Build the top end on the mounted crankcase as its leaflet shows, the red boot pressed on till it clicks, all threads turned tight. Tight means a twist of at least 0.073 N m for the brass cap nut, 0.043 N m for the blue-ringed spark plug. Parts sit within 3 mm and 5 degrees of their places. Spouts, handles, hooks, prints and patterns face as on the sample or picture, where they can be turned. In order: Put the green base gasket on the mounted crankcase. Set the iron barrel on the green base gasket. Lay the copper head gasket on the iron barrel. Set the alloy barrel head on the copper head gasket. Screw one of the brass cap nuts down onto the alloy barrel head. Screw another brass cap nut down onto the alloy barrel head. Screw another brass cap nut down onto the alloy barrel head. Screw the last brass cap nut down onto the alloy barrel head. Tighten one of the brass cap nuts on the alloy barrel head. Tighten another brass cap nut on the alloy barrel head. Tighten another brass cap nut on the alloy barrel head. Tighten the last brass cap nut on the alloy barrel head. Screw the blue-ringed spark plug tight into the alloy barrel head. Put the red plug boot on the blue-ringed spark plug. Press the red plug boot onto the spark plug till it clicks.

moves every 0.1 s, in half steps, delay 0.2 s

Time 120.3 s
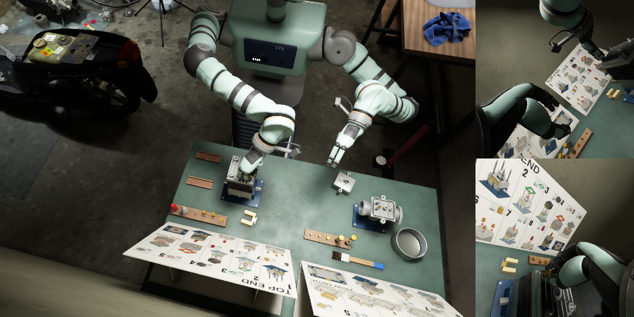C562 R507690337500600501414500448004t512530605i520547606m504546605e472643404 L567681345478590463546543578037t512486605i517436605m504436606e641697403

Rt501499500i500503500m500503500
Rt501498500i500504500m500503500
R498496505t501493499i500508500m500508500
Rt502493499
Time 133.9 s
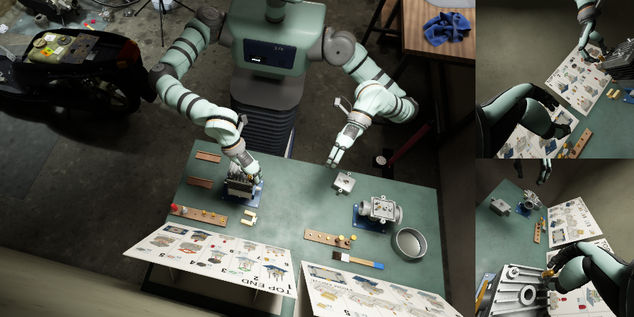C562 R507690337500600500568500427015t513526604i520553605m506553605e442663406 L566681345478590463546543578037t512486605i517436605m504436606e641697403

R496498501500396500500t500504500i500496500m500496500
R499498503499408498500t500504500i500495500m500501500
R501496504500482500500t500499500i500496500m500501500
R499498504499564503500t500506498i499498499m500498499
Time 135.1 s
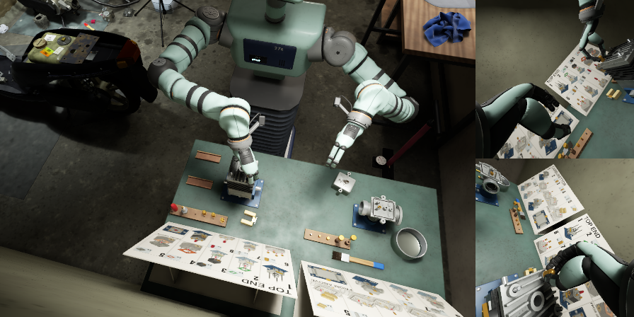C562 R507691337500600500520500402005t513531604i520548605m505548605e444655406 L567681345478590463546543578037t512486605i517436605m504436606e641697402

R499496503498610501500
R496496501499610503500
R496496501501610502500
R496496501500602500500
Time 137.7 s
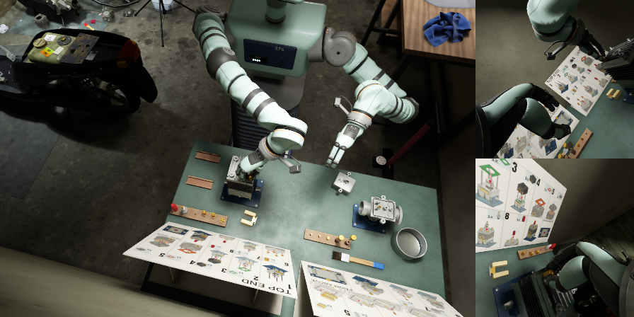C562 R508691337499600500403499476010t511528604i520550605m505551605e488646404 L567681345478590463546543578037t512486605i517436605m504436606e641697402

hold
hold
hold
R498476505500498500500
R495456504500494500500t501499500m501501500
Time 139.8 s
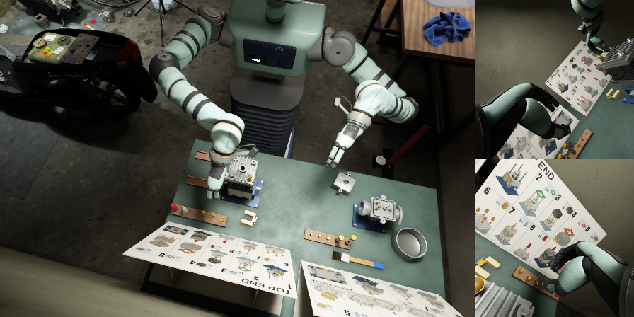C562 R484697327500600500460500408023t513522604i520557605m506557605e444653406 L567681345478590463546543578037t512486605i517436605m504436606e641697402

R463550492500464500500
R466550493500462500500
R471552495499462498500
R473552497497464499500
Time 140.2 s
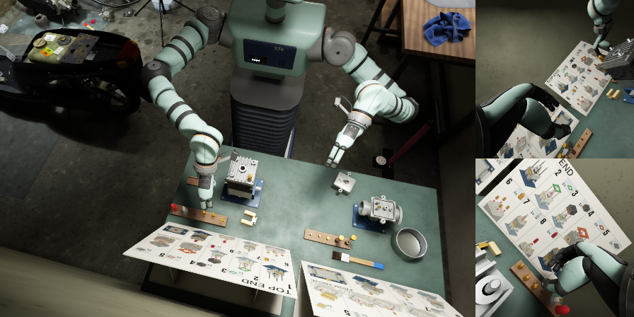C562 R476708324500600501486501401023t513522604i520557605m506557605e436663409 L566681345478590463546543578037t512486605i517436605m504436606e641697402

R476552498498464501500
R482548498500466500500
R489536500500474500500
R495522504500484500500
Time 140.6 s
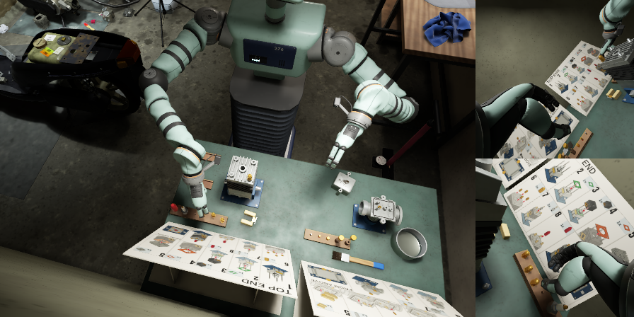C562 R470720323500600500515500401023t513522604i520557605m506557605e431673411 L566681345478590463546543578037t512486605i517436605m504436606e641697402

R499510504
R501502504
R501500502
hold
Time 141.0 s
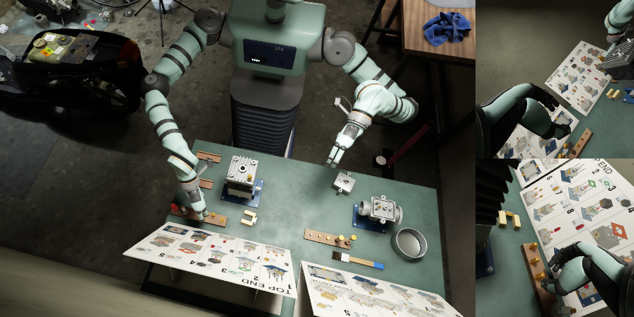C562 R469726323500600501528500404023t513522604i520557605m506557605e431678412 L566681345478590463546543578037t512486605i517436605m504436606e641697402

hold
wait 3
R501496502
hold
hold
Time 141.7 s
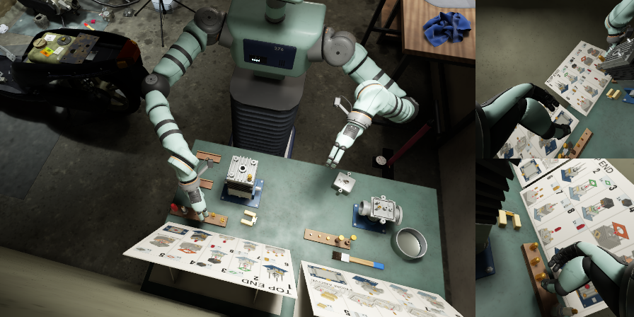C562 R469727322500600501528500404023t513522604i520557605m506557605e431678412 L566681345478590463546543578037t512486605i517436605m504436606e641697402

hold
R501508504498498501500
R501522504
R501526502
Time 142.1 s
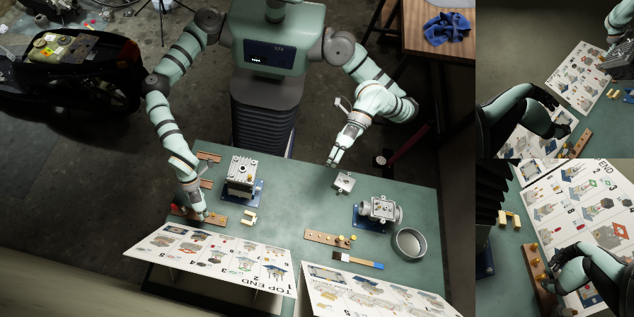C562 R469727322500600500528500404023t513522604i520557605m506557605e431678412 L566681345478590463546543578037t512486605i517436605m504436606e641697402

R499522503
R499510503
R499502504
hold
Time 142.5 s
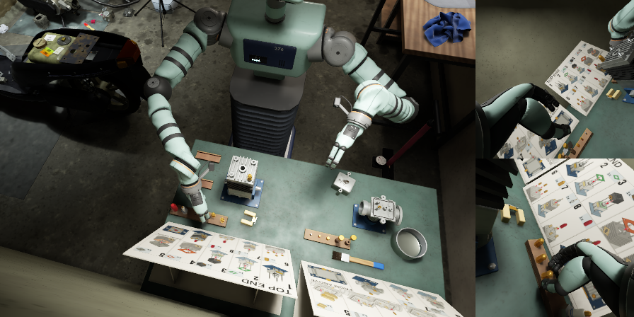C562 R469733322500600500529500404023t513522604i520557605m506557605e432681412 L566681345478590463546543578037t512486605i517436605m504436606e641697402

Rt500502500i500499500m500498500
R501496502t500504500i500497500m500496500
Rm500496500
Rt500504500i500497500m500495500
Rt500503500i500497500m500495500
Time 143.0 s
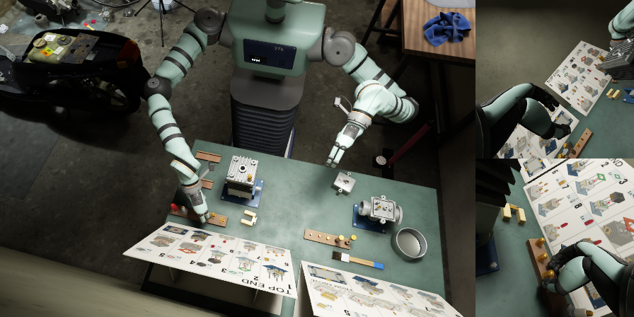C562 R469733322500600500529500404021t513523604i520556605m506556605e432681412 L566681345478590463546543578037t512486605i517436605m504436606e641697402

Rt500503500i500497500m500495500
Rt499503500i500497500m500495500
Rt499504500i500496500m500497500
Rt499499500m500501500
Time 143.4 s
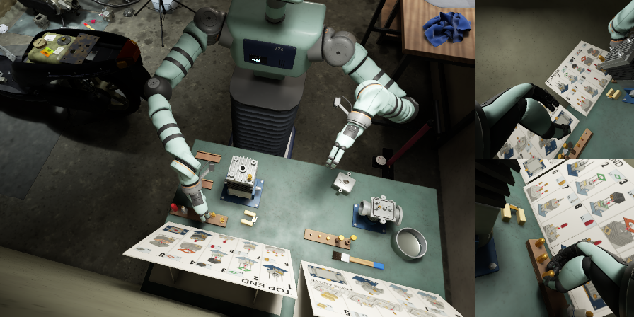C562 R470733322500600500529500404011t513527604i520552605m506550605e432681412 L566681345478590463546543578037t512486605i517436605m504436606e641697402

Ri500496501
Ri500496501
Ri500495500
Rt500503499i499498499m499498499
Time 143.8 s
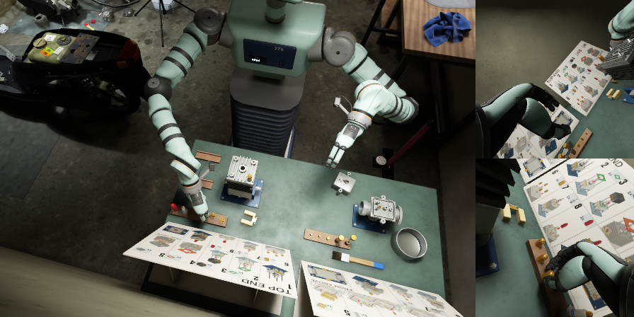C562 R470733322500600500529500404010t513527605i520548605m506550606e432681412 L567681345478590463546543578037t512486605i517436605m504436606e641697402

Rt501508498i499497498m499496498
Rt501506499i499499499m500497499
hold
Rt500503499
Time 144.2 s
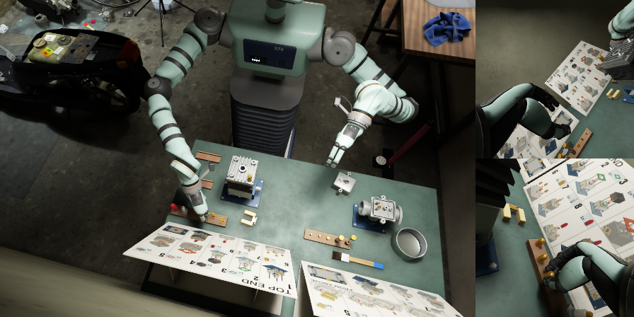C562 R469733322500600500529500404007t512527604i520545605m505549605e432681412 L566681345478590463546543578037t512486605i517436605m504436606e641697402

Rt500504499i500498499
hold
R499492503
R499470504500496500500t500505499m499497499e499482498
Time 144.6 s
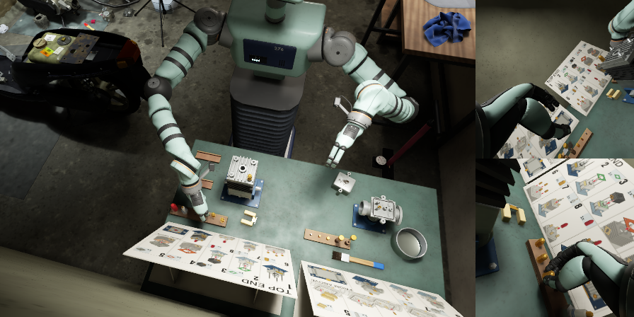C562 R470733322500600500529500404007t513528604i520546605m506549605e432681412 L566681345478590463546543578037t512486605i517436605m504436606e641697402

R503444508500492500500
R509422520500482500500
R518410534500470500500
R522408545500466500500
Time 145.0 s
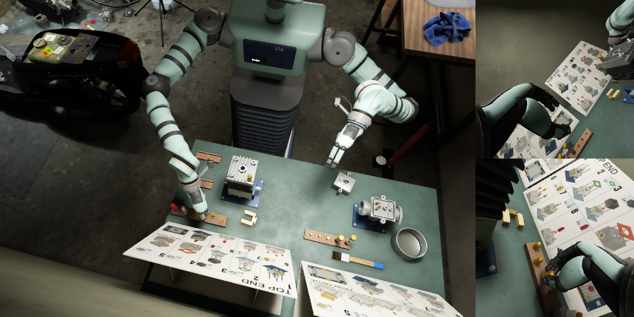C562 R470727323500600500531500405006t513528604i520545605m505549605e431677412 L566681345478590463546543578037t512486605i517436605m504436606e641697402

R526408550500466500500t500506498i499497499m500496498
R531412553500466500500
R534414554502466499500
R540416554502466499500
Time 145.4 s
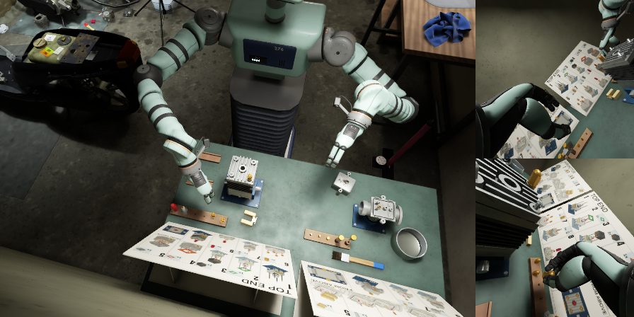C562 R475708331500600499553500415006t513528604i520545605m505549605e426670415 L566681345478590463546543578037t512486605i517436605m504436606e641697402

R546420554501464497500
R553434554502464499500
R557448554502464499500
R557468548502464499500
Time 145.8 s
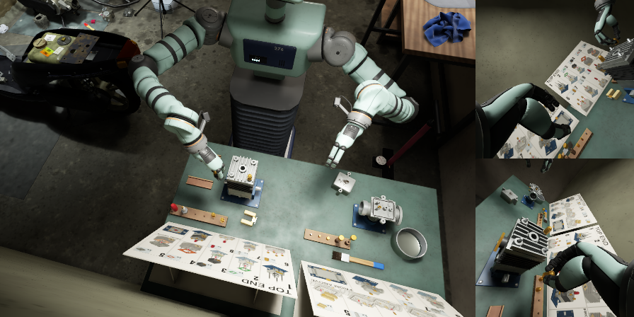C562 R483690342500600499573500432006t513529604i520545605m505548605e425662416 L566681345478590463546543578037t512486605i517436605m504436606e641697402

R550488540502466499500e519496487
R530504526499474498500
R513510514499484498500
R503508508
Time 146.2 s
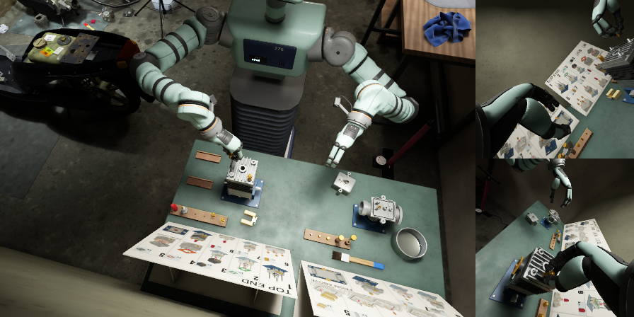C562 R495684352500600500588500453006t513529604i520545605m505548605e428659414 L567681345478590463546543578037t512486605i517436605m504436606e641697402

R499504503502498499500
R499500503t499506499
hold
hold
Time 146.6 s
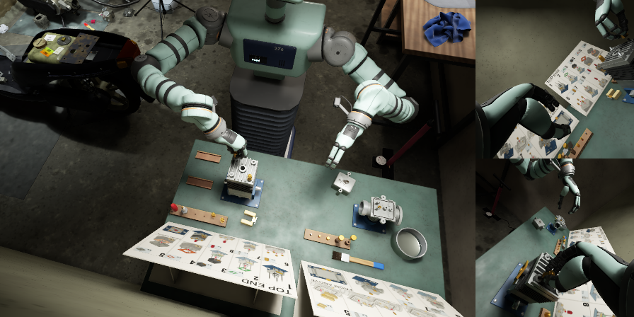C562 R497686354500600500592500460006t513529604i520545605m505548605e428661414 L566681345478590463546543578037t512486605i517436605m504436606e641697402

Rt499505498i500499500m500497499
Rt499504498
hold
R499498503
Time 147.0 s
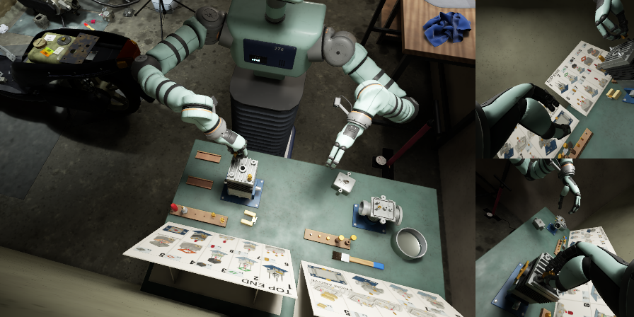C562 R497686354500600500592500460006t512528605i520545605m505548605e428661414 L567681345478590463546543578037t512486605i517436605m504436606e641697402

hold
R499498503
hold
hold
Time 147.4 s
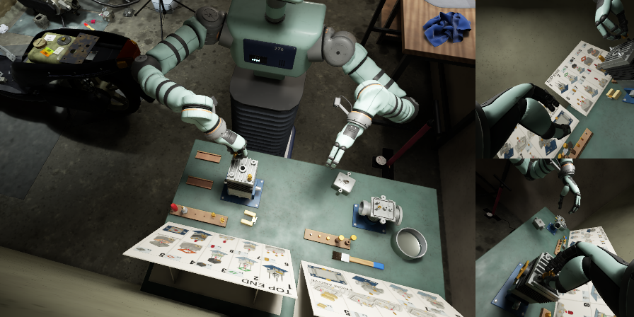C562 R497686354500600500592500460006t512528604i520545605m505549605e428661414 L567681345478590463546543578037t512486605i517436605m504436606e641697402

R499502504495500498500
R500508506492500494500
R498508507
R498506505497500499500
R499508503
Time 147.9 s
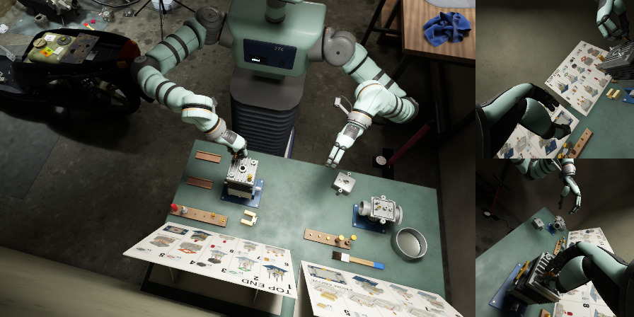C562 R497687354502600497592497460006t511528604i520545605m505549605e427663415 L567681345478590463546543578037t512486605i517436605m504436606e641697402

R501508502t501504499
R501504502
hold
Rt501505499
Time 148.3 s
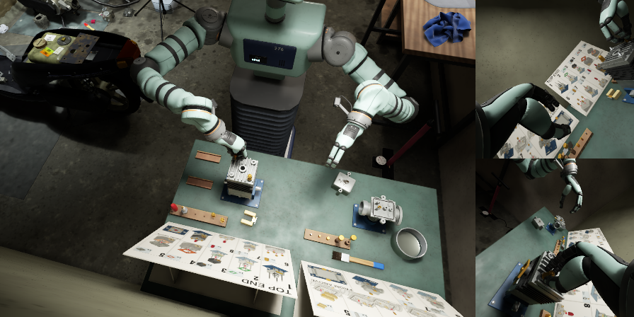C562 R497690354503600496592496460006t512528604i520545605m505548605e426664415 L567681345478590463546543578037t512486605i517436605m504436606e641697402

Rt501506499i499498499m500496498
Rt501508498i499497499m500495498
R499498503505500502500t501511497i499496498m500494497
R499498503508506506500t501512496i499495498
R498500501506546504500m499493497
R499500503503588503500t501507498i499498499m499495498
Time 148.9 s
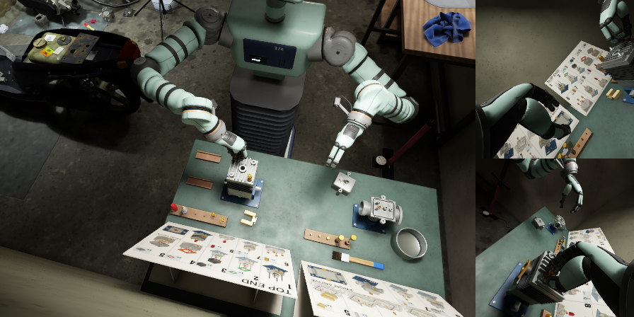C562 R497690354502600498592497460005t512529604i520545605m505548605e427664414 L566681345478590463546543578037t512486605i517436605m504436606e641697402

R499498503500604500500t501508498i499497499
R499498503498608501500t502509497m500494497
R499498503498610501500t502511497i498495499m500493497
R499498503499610498500t502510497i498494498
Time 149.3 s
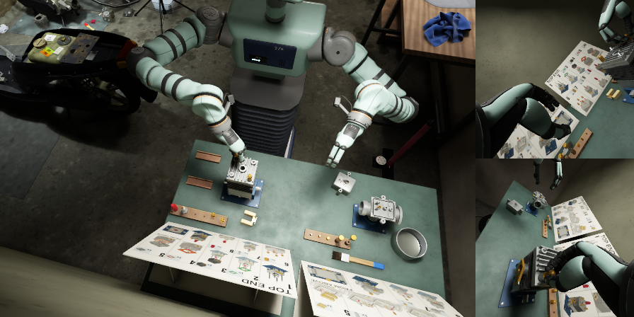C562 R497690354499600501558501419005t512529604i520545605m505548605e426655417 L567681345478590463546543578037t512486605i517436605m504436606e641697402

R499498503500610500500
R498498501501610502500
R496498501499610503500
R497498503498610501500t501508498i499496499m500495498
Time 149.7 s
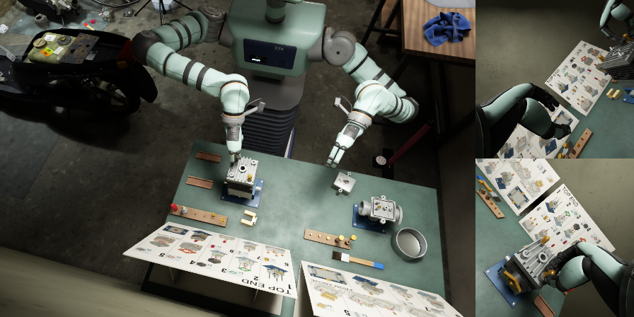C562 R497690354501600501479501402004t512530604i520545605m505548605e437639414 L567681345478590463546543578037t512486605i517436605m504436606e641697402

R497498503498608501500t500503499i500499499m500499499
R497498503499594503500t500500499i500501500m500501500
R497498503501516502500t500499500i500502500m500502500
R497498503500434500500t500499500i500502500m500502500
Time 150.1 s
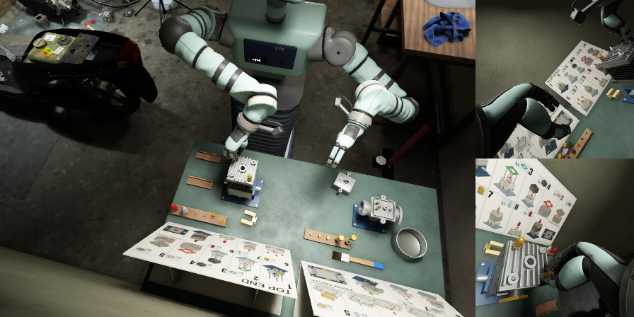C562 R497690353501600500413501450005t512529604i520545605m505548605e461627412 L567681345478590463546543578037t512486605i517436605m504436606e641697402

R495498504499398498500t500498500i500503500m500502500e390540500
R497496503499392498500t500494500i500507500m500506500
R499496503499390498500t500493500i500511500
R501496502499390498500i499509500
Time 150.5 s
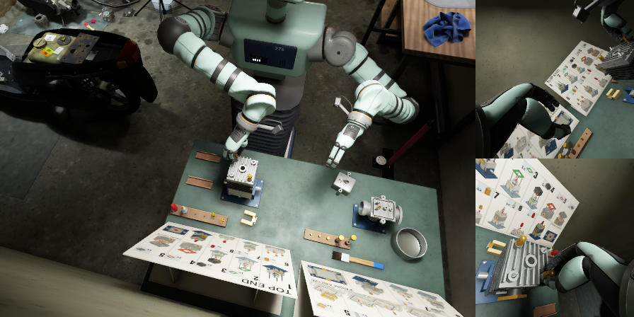C562 R497690354500600501429500429010t512527604i521547605m505550605e453630412 L566681345478590463546543578037t512486605i517436605m504436606e641697402

R499496503499390498500t501499500i500504500
R497496503497390499500t501502500m501501500
R496496501497390499500t501507500i500497500m500499500
R498496501499390498500t500502500i500498500
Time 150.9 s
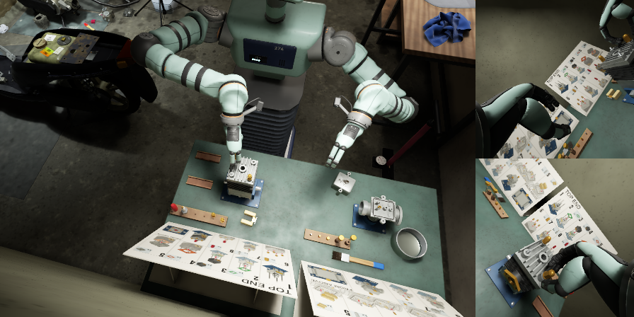C562 R497690354500600501505501400023t512521604i520557605m505555605e432645416 L567681345477590463546543578037t512486605i517436605m504436606e641697403

R498498501499390498500t500504500i500495500m500496500
R500498500499390498500t500504500i500495500m500496500
R500498500499390498500i500495500m500496500
R501498502499406498500t500503500i500495500m500496500
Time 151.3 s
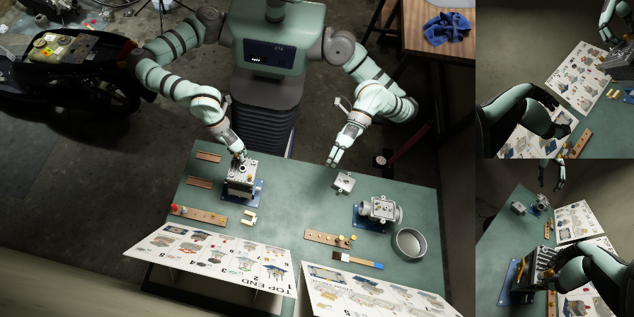C562 R497690354499600501570501429018t513525604i520555605m505555605e426659416 L566681345478590463546543578037t512486605i517436605m504436606e641697403

R501496504500484500500t500504500i500495500m500496500
R499496504501566502500t500499500i500497500m500496500
R498496505498602501500i499500500m500496501
R498496505497608499500t500502499i499498499m501500500
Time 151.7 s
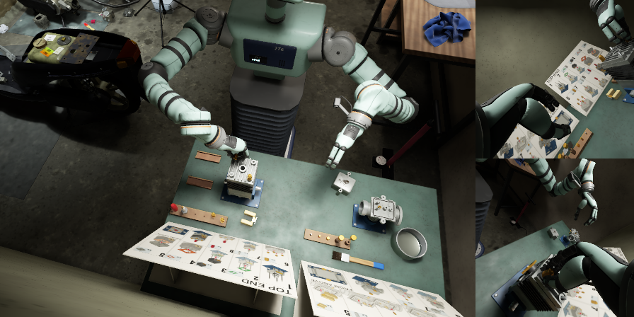C562 R497690353500600500599500484009t513528605i521549606m505549605e432664411 L567682345478590463546543578037t512486605i517436605m504436606e641697402

R499498503499608498500t500507498i499495498m500498498
R500498500500608500500t501511497i499493498m500496497
R499496503500610500500t501513496i498492497m499494497
R499496503498610501500i498494498
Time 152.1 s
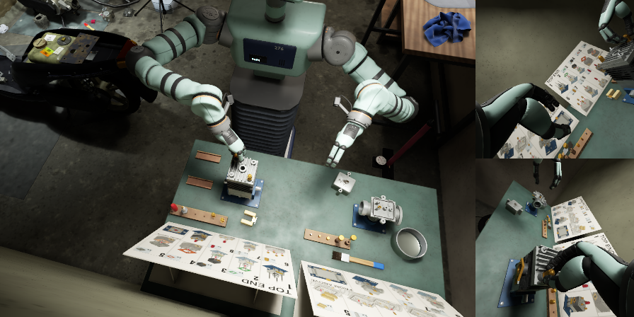C562 R497690354500600501558501418007t513529604i520548606m506548606e425654417 L567681345478590463546543578037t512486605i517436605m504436606e641697403

R498496501498610501500
R498496501500610500500m500496498
R498496501500610500500
R496496501498608501500t501509497i499495498m500497498
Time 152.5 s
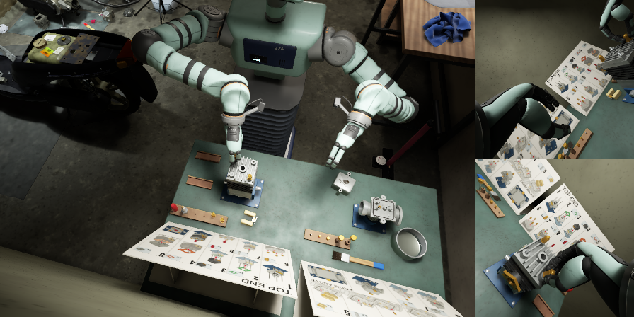C562 R497690354500600501479501402005t512530604i520547605m505547605e437638415 L567681345478590463546543578037t512486605i517436605m504436606e641697402

R496496501498608501500t500503499i500499499m500499499
R497496503498602501500t500500499i500501500m500501500
R499496503498564501500t500500499i500502500m500502500
R499496503t500499500i500503500m500502500
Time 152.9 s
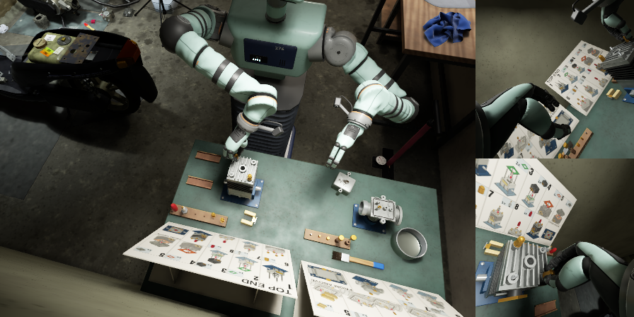C562 R497690354500600501414500450006t512529604i520546605m505547604e461627412 L567681345478590463546543578037t512486605i517436605m504436606e641697402

Rt501498500i500503500m500502500
Rt501495500i500507500m500506500
Rt501494500m500506500
Rt501496500i500505500
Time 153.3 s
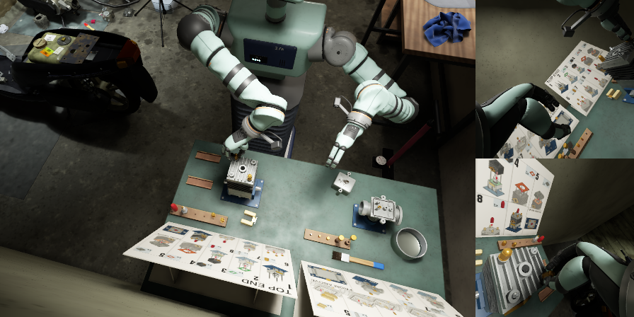C562 R497690353500600500403500476011t512526604i520550605m505549605e470626412 L566681345478590463546543578037t512486605i517436605m504436606e641697402

R499498503500498500500t500499500
R497498503500464500500
R498498505501420497500
R498498505501396497500e386538500
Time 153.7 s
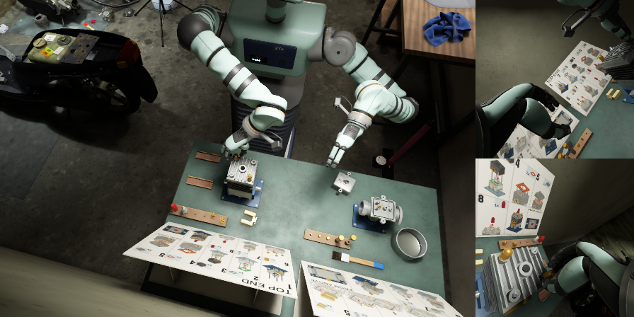C562 R497690353500600500403500475021t513522604i520555605m505555605e470626412 L567681345478590463546543578037t512486605i517436605m504436606e641697402

R497496503499392498500m500501500
R496496501499392498500
R499498503499392498500
R501498502499392498500
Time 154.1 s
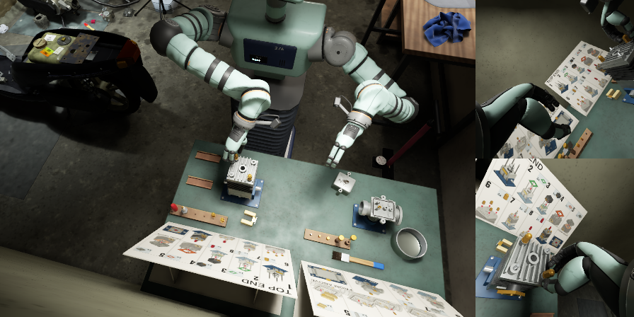C562 R497690354500600501443501418021t513522604i520556605m505556605e448632413 L566681345478590463546543578037t512486605i517436605m504436606e641697402

R499498503499392498500i500499500
R497498503499390498500t500502500
R497498503499390498500t501506499i499498500m500498500
R498498501499392498500t500503500i500497500
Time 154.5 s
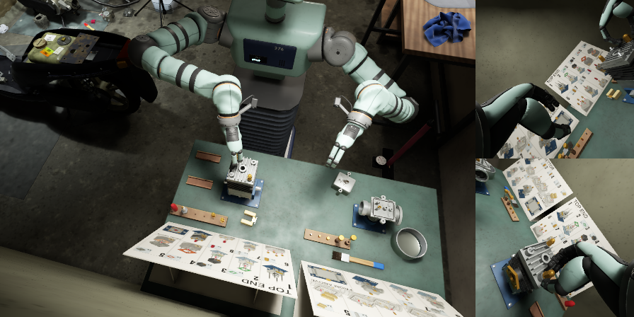C562 R497690354499600501521501402022t512522604i520556605m505556605e429647416 L567681345478590463546543578037t512486605i517436605m504436606e641697402

R500498500501392497500t500503500i500496500m500496500
R501500502502390499500t500502501i500496500m500496501
R501500502500396500500i500496500
R501498502497466499500t500503500i500495500m500496500
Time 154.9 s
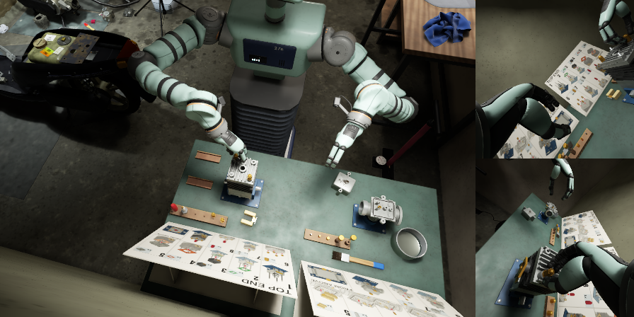C562 R497690354499600500586501450015t513526604i520553605m505554605e426661415 L566681345478590463546543578037t512486605i517436605m504436606e641697402

R501496504498554501500t500504500i500495500m500495500
R498496507500598500500t499500500i500501500m500495500
R498496505499606498500m500495500
R499496503500608500500t500504499i499497499m500498499
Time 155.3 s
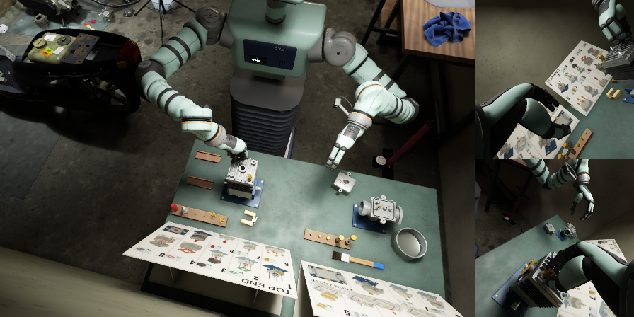C562 R497690353499600500595501470009t513528605i520549606m505549605e429663413 L567682345478590463546543578037t512486605i517436605m504436606e641697402

R501498502500610500500t501508497i499493498m500496497 L500498500
R501498502498610501500t502513496i499491498m500495496
R499496503498610501500m500495497
R499496503498610501500
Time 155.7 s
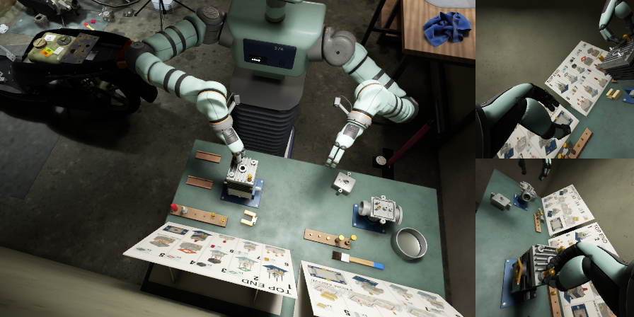C562 R497690354500600501543501410007t512529604i520548605m505548606e426650417 L567681345478590463546543578037t512486605i517436605m504436606e641697402

R499496503498610501500
R499496503501610502500
R498496501501610502500t502510497i498494498m500496498
R496496501499610503500t501504499i499498499m500498499
